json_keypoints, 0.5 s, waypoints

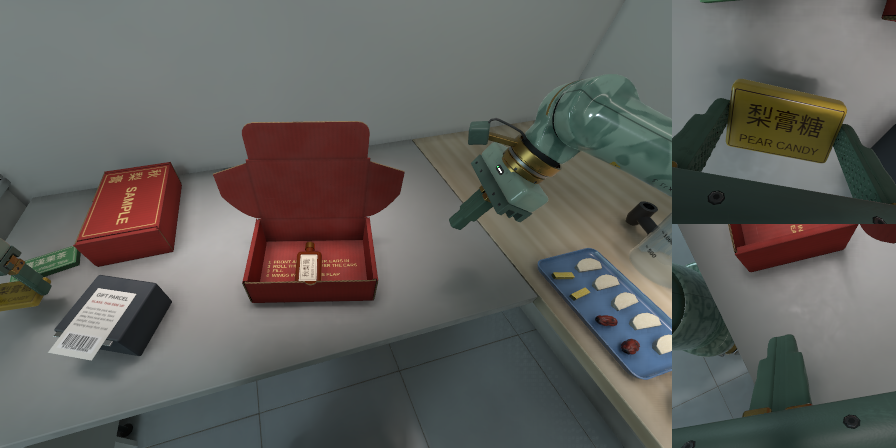R 477 -206 189, 1 42 -91, 100 2 2, 0. L 409 583 75, -1 1 -100, 17 -98 -1, 85. Base. Head 0 48. Camera 147 0 547, 67 0 -74, 0 -100 0
{"right": {"points": [476.0, -256.9, 297.6, 467.1, -206.4, 188.6, 487.1, -206.1, 189.0]}, "left": {"points": [409.5, 582.5, 195.0, 417.6, 531.7, 74.6, 399.6, 634.7, 75.4]}, "base": [0.0, 0.0, 0.000], "head": [-0.001, 0.837]}

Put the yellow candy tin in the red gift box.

{"right": {"points": [476.0, -257.2, 297.9, 467.1, -206.8, 188.9, 487.1, -206.5, 189.3]}, "left": {"points": [429.8, 492.5, 255.0, 420.7, 443.4, 134.8, 436.5, 543.0, 135.2]}, "base": [0.1, 0.2, 0.000], "head": [0.005, 0.835]}
